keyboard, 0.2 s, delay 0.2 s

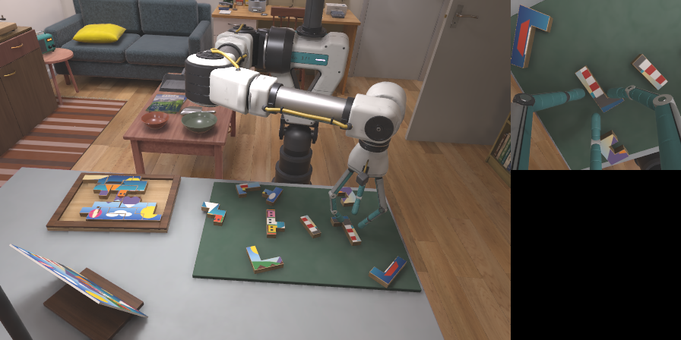R 257 565 619, 0 100 0, -59 0 81, 39, tips 0 -26 199, 23 13 199, -23 13 199. Base. Camera 615, 2 58 82, 100 -4 0

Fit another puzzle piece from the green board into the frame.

> f1 q1 x1
